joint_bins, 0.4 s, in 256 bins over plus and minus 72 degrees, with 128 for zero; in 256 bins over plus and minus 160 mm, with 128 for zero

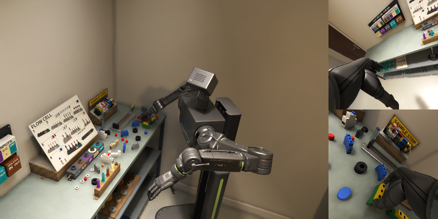R joints 88 122 -125 127 24 -43 77, 259 -516 52, 0 0 -100, 77 -63 0, 25, tips 13 12 104, 12 63 105, 5 37 57, -8 34 51, -17 33 47. L joints 52 121 -41 118 108 -57 8, 362 465 351, 0 0 -100, -100 0 0, 81, tips 13 10 103, 18 -89 104, 3 -90 105, -11 -90 102, -24 -88 86. Torso joints 734. Base. Camera 589 1232 1193, -22 -84 -49, -97 21 8

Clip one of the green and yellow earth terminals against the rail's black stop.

124 119 154 125 155 118 112 33 128 128 128 128 128 128 128 128 127 128 128 127 128 128 127 128 128 129 128 128 127 128 255 128 128 128 128 128 128 128 128 128 128 128 128 128 128 128 127 128 128 128
